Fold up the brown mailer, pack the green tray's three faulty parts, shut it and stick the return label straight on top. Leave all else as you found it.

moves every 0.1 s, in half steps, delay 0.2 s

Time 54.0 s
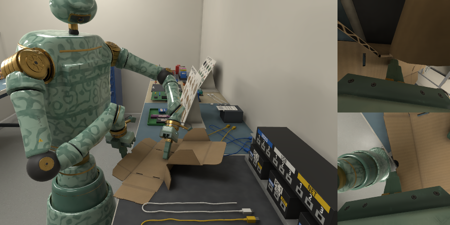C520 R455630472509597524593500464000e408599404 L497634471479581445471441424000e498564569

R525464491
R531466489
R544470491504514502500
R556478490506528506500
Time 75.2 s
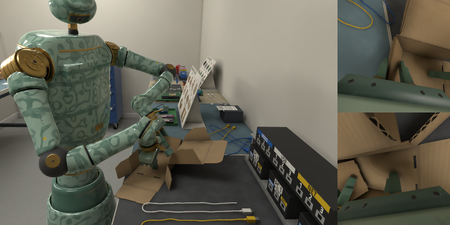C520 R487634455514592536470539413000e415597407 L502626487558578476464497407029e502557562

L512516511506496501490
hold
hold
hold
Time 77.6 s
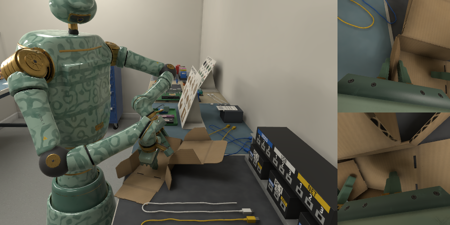C520 R487634455514592536470538413000e415597407 L502626488557579477464499407021e501557562

hold
L508510505503498501490
hold
hold
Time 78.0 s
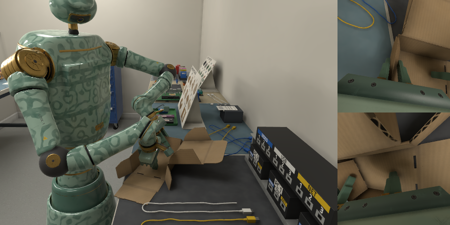C520 R487634455514592536470538413000e415597407 L503626488557579477464499407020e501557562

hold
hold
hold
hold
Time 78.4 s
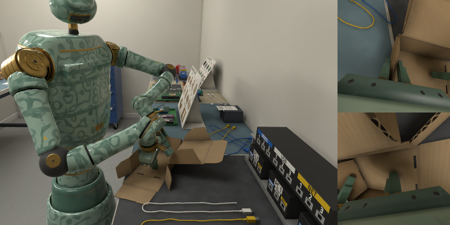C520 R487634455514592536470538413000e415597407 L503626488557579477464499407018e501557562

hold
hold
hold
R497492499
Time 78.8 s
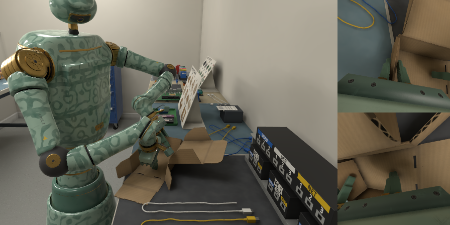C520 R487634455514592536470538413000e415597407 L503627488557579477464499407018e501557562

R497462499
R500424500 L506508501502498499492
R500400496 L502506503503498501492
R503404482502500499500e527458464 L501506502503498501493
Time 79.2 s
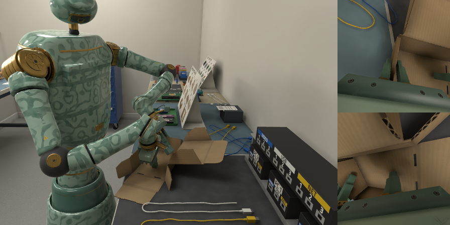C520 R487629455513593535469538413000e418594404 L503627488557579477465499406014e501558562

R506422461506500498500e512464464 L501506502501498502494
R511450429511500498500e491474460 L501506502501500502495
R518472403512500497500e476482459 L499506503501500502495
R525488394514500496500e474486467
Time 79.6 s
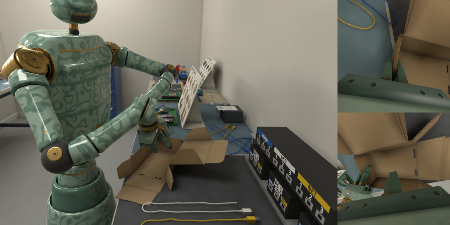C520 R488611449514592538470540414000e421586395 L503627488558579478465499406009e501558562

R532492401513500494500e486486478
R555500429509502496500e520488501
R578510459e557486525
R589524483e570488543
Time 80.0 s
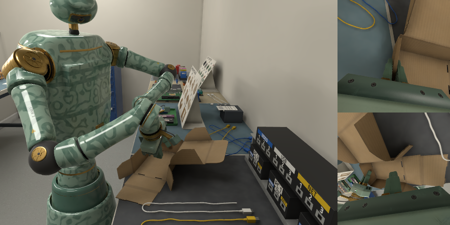C520 R494608428517587546471549418000e419583391 L503627488558579478465500406009e501558562

R581540496499500498500
R553570501
R519594504
R484590505
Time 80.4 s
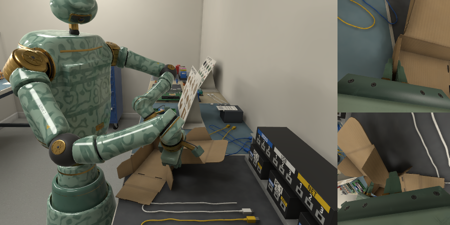C520 R511615424517586548471551419000e432582400 L503627488558579478465500406008e501558562

R457570504496502498500
R428538503493504497500
R411516505490506495500
R417504515482508490500e401538483
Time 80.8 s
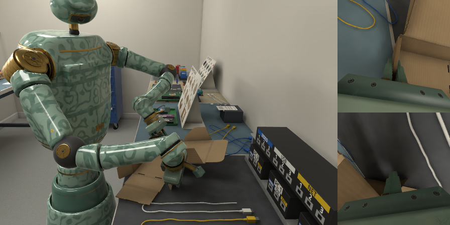C520 R506631425518587546471550418000e422590401 L503627488558579478465500406008e501558562

R432502532474510486500e417534501
R456502557472510490500e453528519
R480502577475506495500e493524533
R520500582483502499500e539516549
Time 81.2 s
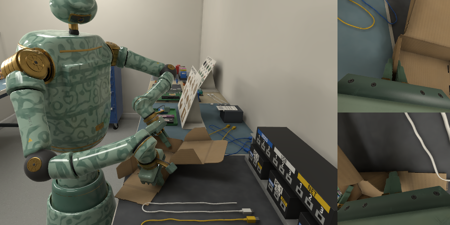C520 R490632429528591532469540414000e405597400 L503627488558579478464500407008e501558562

R547500577
R541498550498500501500
hold
hold
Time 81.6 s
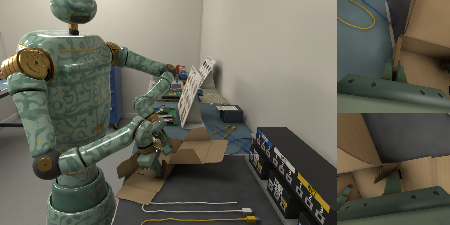C520 R495632445530593522468531411000e414599409 L503627488558579478465500406008e501558562

hold
R500500500 L500504500500500500500
hold
hold
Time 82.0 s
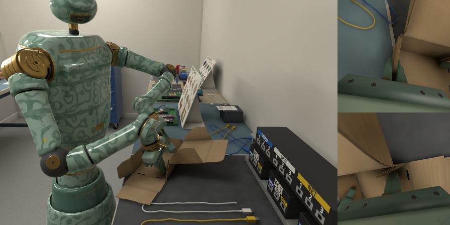C520 R496632446530593521468531411000e414599409 L503627488558579479465500406008e501558562

R487458491 L501516502500500500506
R472418482 L501526502
R466404477 L500534504501500502506
R464412478502498503500 L500536504
R454434484504494514500 L499532503
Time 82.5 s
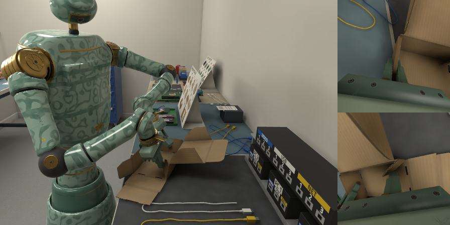C520 R492621444530593521468531411000e414596403 L503629488559578478466500406009e501560561

R442460492507492522500 L499532503
R431482499509492525500e488470455 L501532502
R421494506508492523500e473482462 L502530503498500501506
R412502514505494516500e456492469 L502528503
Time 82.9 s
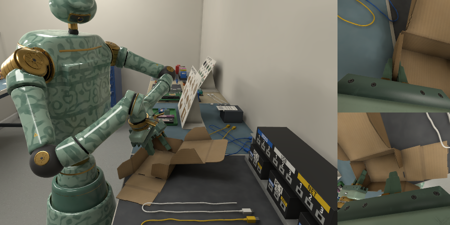C520 R481609441520595525468531411000e414588393 L503631488558579479466500406009e501560561

R405508523e443502475
R405514526e436508482
R411522524e432514491
R441548516e430528514
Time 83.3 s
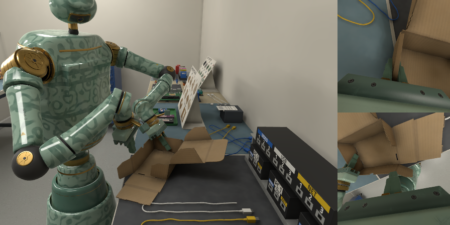C520 R462610444512595529468531411000e402588388 L503631488557579479466500406009e501560562

R471576507e432540534
R496590498e440542543
R511586488e455534541
R536556467e490516521
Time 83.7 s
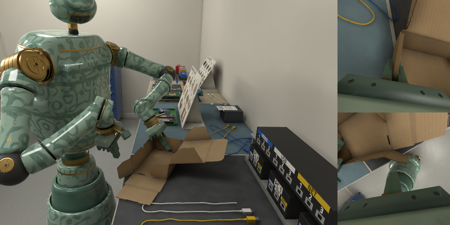C520 R451622447511595529468531411000e388596393 L503631488557580479466500406009e501560562

R559526448e523500502
R579508449e549496499
R585502469
R584498508
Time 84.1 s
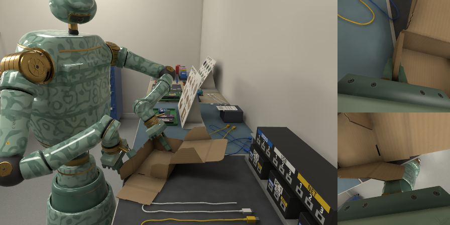C520 R459632440510595529468531411000e391597396 L503631488557580479466500406009e501560561

R573498543501500502500
R544498572504498509500e572506542
R515498583506494517500e559504540
R502500558
